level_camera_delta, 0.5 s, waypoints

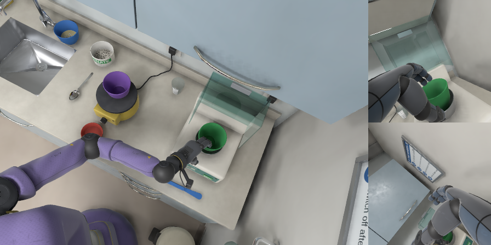R 71 550 -177, -22 -5 97, 98 -2 22, 83, tips 17 -11 104, 26 92 107, 7 92 107. L 177 917 240, 49 86 16, -47 41 -78, 65, tips 17 0 105, 26 -80 107, 7 -80 107. Camera 1190, 11 92 36, 99 -12 0

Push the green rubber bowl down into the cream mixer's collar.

R500500500 L473483449500500500501t500500500i500500500m500500500
